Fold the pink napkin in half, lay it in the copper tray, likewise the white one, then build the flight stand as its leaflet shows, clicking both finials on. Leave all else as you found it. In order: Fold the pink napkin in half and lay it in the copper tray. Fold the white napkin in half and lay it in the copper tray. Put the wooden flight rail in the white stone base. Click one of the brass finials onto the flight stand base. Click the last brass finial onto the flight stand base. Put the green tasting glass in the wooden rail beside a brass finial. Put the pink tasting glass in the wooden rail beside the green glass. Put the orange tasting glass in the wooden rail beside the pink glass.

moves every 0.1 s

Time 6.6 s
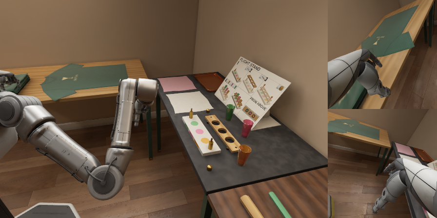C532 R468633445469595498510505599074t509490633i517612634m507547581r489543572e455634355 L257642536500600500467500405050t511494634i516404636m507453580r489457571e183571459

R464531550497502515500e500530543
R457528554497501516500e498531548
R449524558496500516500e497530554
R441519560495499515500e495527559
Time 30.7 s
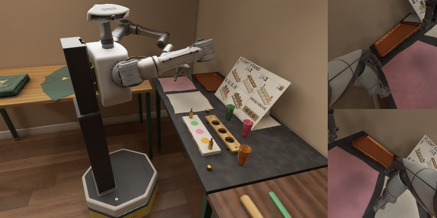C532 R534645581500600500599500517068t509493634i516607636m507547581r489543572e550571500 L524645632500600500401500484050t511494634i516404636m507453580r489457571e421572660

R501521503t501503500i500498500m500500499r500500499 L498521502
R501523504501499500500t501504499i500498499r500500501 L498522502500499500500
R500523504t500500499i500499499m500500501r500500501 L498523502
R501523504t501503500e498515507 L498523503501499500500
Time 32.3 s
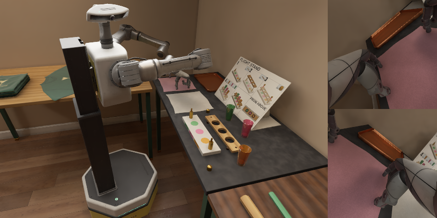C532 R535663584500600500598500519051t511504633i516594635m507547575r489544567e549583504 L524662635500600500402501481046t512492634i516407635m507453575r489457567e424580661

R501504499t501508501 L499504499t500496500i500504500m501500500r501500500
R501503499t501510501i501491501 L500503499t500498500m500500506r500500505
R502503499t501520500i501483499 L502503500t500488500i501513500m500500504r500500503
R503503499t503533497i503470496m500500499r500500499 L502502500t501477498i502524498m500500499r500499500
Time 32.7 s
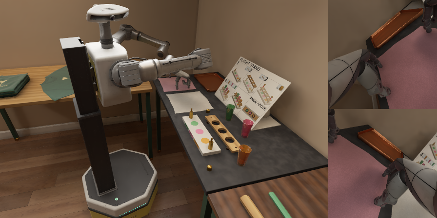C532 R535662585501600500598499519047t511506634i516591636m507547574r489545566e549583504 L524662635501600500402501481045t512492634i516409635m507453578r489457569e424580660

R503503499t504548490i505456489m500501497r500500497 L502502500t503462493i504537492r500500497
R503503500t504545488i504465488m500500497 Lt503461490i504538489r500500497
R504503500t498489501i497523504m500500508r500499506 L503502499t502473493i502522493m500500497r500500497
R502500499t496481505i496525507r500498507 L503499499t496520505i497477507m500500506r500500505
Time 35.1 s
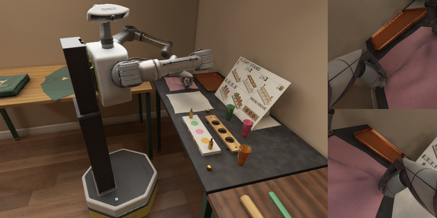C532 R542663586500600500598500519000t518545630i519554630m507547573r489544565e550584502 L530663636500600500402500481000t517462632i520449629m507453571r489455563e429582660

R503501499t503528485i504478487m500500497r500501497 L502501499t503469485m500499498r500499498
R504501499t503531483i504475485m500500497 L503501499t503468484m500499498
R504501499t504532482i505475484m500501498r500501498 L502501500t503469484r500498499
Rt504533482i505474484m500501498 L502501500t503469484
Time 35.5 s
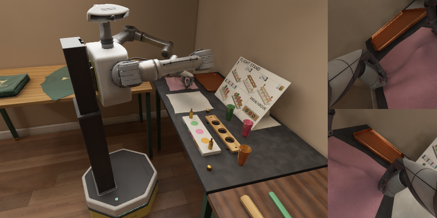C532 R543663586500600500598500520000t518544631i519554631m507547570r489545562e550584502 L531663636500600500402500481000t517462632i520450629m507452568r489454561e430582659

R503501500t504534481r500501499e499499502 L502501500t503468484
R504501500t504534480i506473483m500501499r499501499e499499502 L503501499t503467484i504520488
Rt504535480i506472483 L502501500t503467483i504521487
Rt504535480 L501501499t504466483i505522486
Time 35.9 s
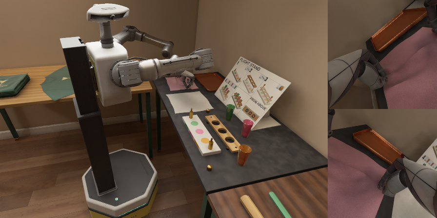C532 R544663586500600500598500519000t518545632i519554631m507548568r489546560e550583502 L532663636500600500402500481000t517462632i520450629m507452568r489453560e431582659

Rt504535480i506471482 Lt504465482i505523486
R501501498t505536479 L500500499t504464482
R501498498t505536479i507470481 L500497499t504463481i505524485
R501494499t505537479 L500494499t505461480i506524484
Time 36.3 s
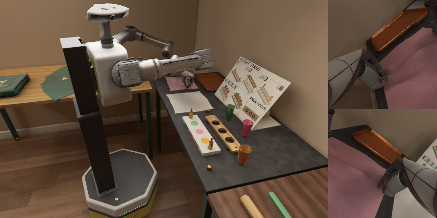C532 R544663586500600500598500519000t518545632i519554632m507549568r488546560e550583502 L533662637500600500402500481000t517463633i520451629m507452568r489453560e431582659

R499487499t505537479 L500487499t505461480i506525484
R497481498t505537479i507469480 L500481499t505461480i506526484
R497478498t505537479i507468479 L501478498t505460479i506526483
R497480498t499496502i498508503m500498512r501497511 L502479498t506458478i506527482
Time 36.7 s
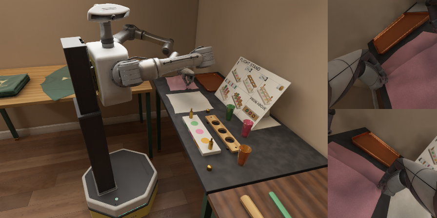C532 R544658586500600500598500519000t518545632i519555632m507549568r488546560e550579501 L533657637500600500402500481000t516464633i520452630m507452568r489453560e430579659

R498484499500500501500t500500502i499504503e499490500 L501484499t506457478i506527482
R500490499t500501502e499492500 L501489499t506457478i506528482e502495499
R501495499i500499501 Lt506457477i506528481
Ri500496500 Lt506456477i506529481
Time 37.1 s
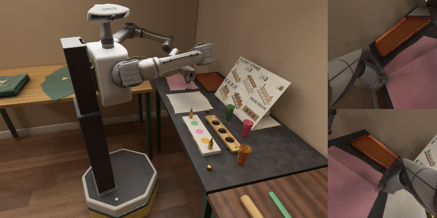C532 R544652586500600500598500519000t517544634i517559636m507546579r489543571e550575501 L534652637500600500402500481000t516464634i520453630m507452568r489453560e430576659

Rt501514495i502486495m500501499r500500499 Lt506455476i506529480
Rt504531485i506470484m500500497r500500497 Lt506454476
Rt507545473i510458472m500500496 Lt507453475i507529479
Rt506544473r500500497 Lt507453475
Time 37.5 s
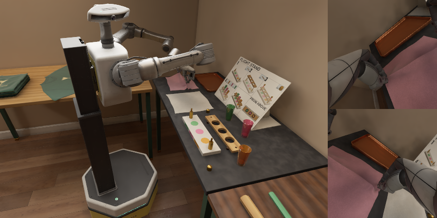C532 R544652586500600500598500519000t518547634i518556635m507547577r489543569e550575501 L533652637500600500402500481000t516465634i520454631m507452568r489453560e430577659

Rt506543474m500500497r500500497 L500499498t507453475i507530479
Rt506542474m500500497r500500497 L500499497t507453475
Rt506542474m500500497r500500497 Lt507452475
Rt506541474m500500497r500501497 Lt507451475i507530479
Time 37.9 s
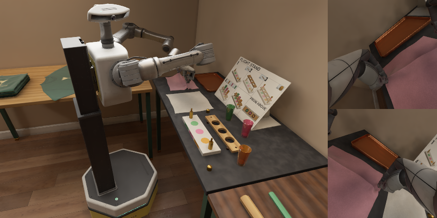C532 R544652586500600500598500519000t518548634i518557635m507547573r489543565e550575501 L534652636500600500402500481000t516466635i520455631m507452568r489453560e430577659

Rt506541474m500500497r500501497 Lt507451474i507530478
Rt506541474m500500497r500501497 L500499499t507451474i507531478
Rt506541474m500500497r500501498 Lt507450473i507531477
Rt506541475m500501498 Lt507450474
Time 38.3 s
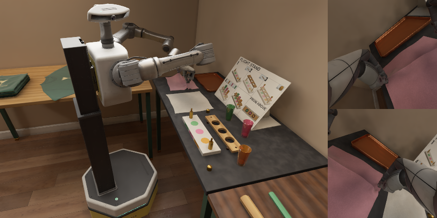C532 R544652586500600500598500519000t518549633i518558636m507547570r489545561e550575501 L534652636500600500402500481000t516466635i520456631m507452568r489453560e430577659

Rt506541475m500501498r500502499 Lt508447473i508532475
Rt506541475m500501499 Lt508448473
Rt506540475m500501499 Lt508448473
Rt506540475 Lt508449472i508534473
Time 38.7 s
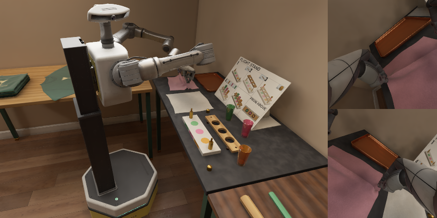C532 R544652586500600500598500519000t518549634i518558636m507548568r489546560e550575501 L534652636500600500402500480000t516462635i519453633m507452568r489453560e430577659

Rt506540475 Lt508450472i509536472
Rt506540475 Lt507452473i509540471
Rt506540475 Lt507452473
Rt506540475 Lt507452473
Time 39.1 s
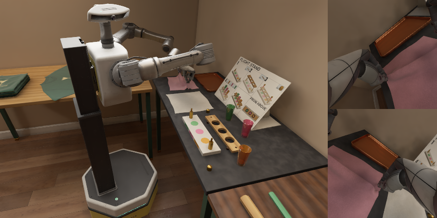C532 R543652586500600500598500519000t518549634i518558636m507549568r489547560e550575501 L534652636500600500402500481000t517460635i519450634m507452568r489453560e430577659

Rt505539476i509459473 Lt507453473
R499500498t503527486i506470484m500498503r500499503 L498501498t507453473
R498501499t500506497i502489496m500499505r500499506 L497503498t507453473
R497502499t498491501i499504500m500499511r500497510 L496505498t507453473
R497503499t499495501i500501500 L496505498t507453473
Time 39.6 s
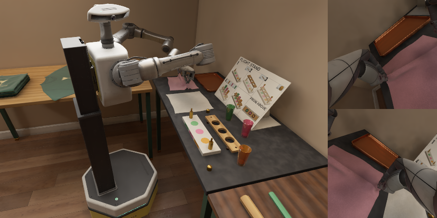C532 R543653586500600500598500519000t518545634i518557635m507547573r489545566e550576501 L533653636500600500402500481000t517460635i519450634m507452568r489453560e429577659

R497503499t499494500i499505500 L496504498t507453473
R497503499t500497500i500502500m499500503 L498502498t507453473
R497503499t499495500i499505500r500500501 Lt507453473
R497504498500501500500t500498500i500502500 Lt507453473
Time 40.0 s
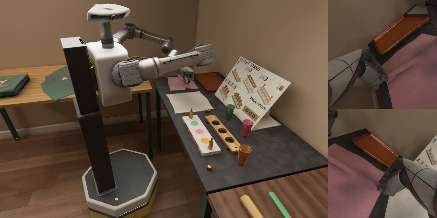C532 R542654586500600500598500519000t517540634i517561635m506547580r489543571e550577502 L532655636500600500402500481000t517460635i519450634m507452568r489453560e429578659

R497504499t499496500i499505500 Lt507453473
R497504499t500498500i500502500 Lt507453473
R496504499t499495500i499505500 Lt507453473
R496504499t500498500i500502500 Lt507453473
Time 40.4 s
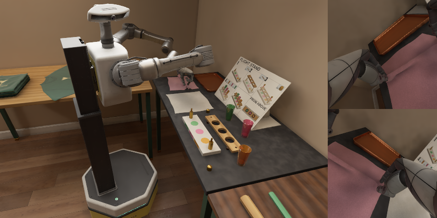C532 R541656586500600500598501518004t516536634i517565635m506547581r489543572e550579503 L532655636500600500402500481000t517460635i519450634m507452568r489453560e429578659

R496504499t499495500i499505500 Lt507453473
R497504499t500498500i500503500 Lt507453473
R497504499501501499500t499495500i499506501 Lt507453473
R497503499t500499500i500503501 Lt507453473
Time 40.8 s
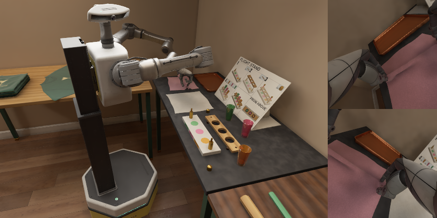C532 R540658586500600500598500518010t515532634i517569635m506547581r489543572e549580503 L532655636500600500402500481000t517460635i519450634m507452568r489453560e429578659

R497504499t499496500i499505500 Lt507453473
R497505499t500499500i500501500 Lt507453473
R498507498t499496500i499504500 Lt507453473
R499507498t499494500i500507500 Lt507453473
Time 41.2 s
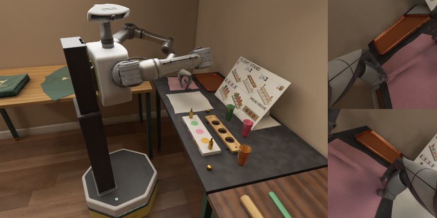C532 R539661586500600500598500517015t515529634i517572636m506547581r489543572e549582504 L532655636500600500402500481000t517460635i519450634m507452568r489453560e429578659

R499505499t499490500i500510500 Lt507453473
R499503499t498489500i500512500 Lt507453473
Rt498486500i500511500 Lt507453473
Rt498485500i500509500 L499499499t507453473
